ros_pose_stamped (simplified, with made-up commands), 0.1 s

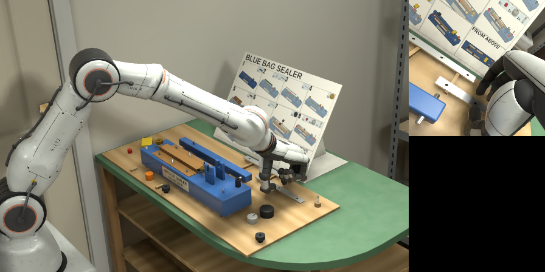R 744 -142 17, 2 5 -100, 100 4 2, 13, tips 24 43 154, 25 91 157, 9 62 105, -14 57 94, -30 55 84. Base. Camera -321 -1293 960, 52 73 -44, 80 -60 -5
pose: {position: {x: 0.7443, y: -0.1421, z: 0.0171}, orientation: {x: -0.692, y: -0.721, z: -0.027, w: 0.012}}
gripper: {position: 0.0126}
thumb: {thumb_x: 0.0240, thumb_y: 0.0426, thumb_z: 0.1543}
index: {index_x: 0.0249, index_y: 0.0908, index_z: 0.1566}
middle: {middle_x: 0.0092, middle_y: 0.0621, middle_z: 0.1051}
ring: {ring_x: -0.0142, ring_y: 0.0570, ring_z: 0.0937}
little: {little_x: -0.0302, little_y: 0.0554, little_z: 0.0843}
base: {forward: 0.0000, left: 0.0000, turn_left: 0.000}

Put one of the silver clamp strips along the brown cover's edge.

pose: {position: {x: 0.7442, y: -0.1421, z: 0.0146}, orientation: {x: -0.693, y: -0.721, z: -0.027, w: 0.012}}
gripper: {position: 0.0122}
thumb: {thumb_x: 0.0241, thumb_y: 0.0426, thumb_z: 0.1543}
index: {index_x: 0.0250, index_y: 0.0910, index_z: 0.1565}
middle: {middle_x: 0.0092, middle_y: 0.0622, middle_z: 0.1053}
ring: {ring_x: -0.0144, ring_y: 0.0570, ring_z: 0.0935}
little: {little_x: -0.0305, little_y: 0.0556, little_z: 0.0842}
base: {forward: -0.0001, left: -0.0002, turn_left: 0.000}
